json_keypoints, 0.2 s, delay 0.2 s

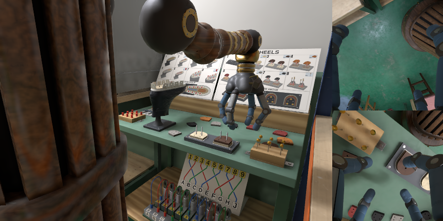R 427 -380 88, -12 0 -99, 51 86 -6, 91, tips 0 -55 179, 55 0 179, 0 56 179, -56 0 179. L 348 353 277, 0 0 -100, 0 -100 0, 195, tips 0 110 179, 110 0 179, 0 -110 179, -110 0 179. Base. Camera -295 -320 321, 92 29 -27, 30 -96 0
{"right": {"points": [441.1, -379.7, 207.4, 398.5, -427.4, 91.7, 454.8, -331.6, 85.0], "thumb": [0.0, -55.1, 178.9], "index": [55.3, -0.1, 179.1], "middle": [-0.3, 55.8, 178.7], "ring": [-55.6, 0.0, 179.0]}, "left": {"points": [347.6, 352.7, 397.2, 347.8, 244.9, 277.3, 348.3, 460.3, 277.1], "thumb": [0.0, 109.7, 178.9], "index": [109.8, 0.0, 178.8], "middle": [0.0, -109.8, 178.8], "ring": [-109.8, 0.0, 178.8]}, "base": [0.0, 0.0, 0.000]}

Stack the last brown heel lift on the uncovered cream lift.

{"right": {"points": [463.9, -429.4, 204.1, 462.8, -488.6, 85.7, 464.2, -376.7, 82.7], "thumb": [0.0, -55.1, 179.0], "index": [54.9, 0.0, 178.5], "middle": [-0.4, 56.6, 178.6], "ring": [-55.5, 0.1, 179.0]}, "left": {"points": [347.4, 352.9, 397.2, 347.7, 244.9, 277.4, 348.2, 460.3, 277.0], "thumb": [0.0, 109.8, 178.8], "index": [109.9, 0.0, 178.8], "middle": [0.0, -109.9, 178.8]}, "base": [0.0, 0.1, 0.000]}
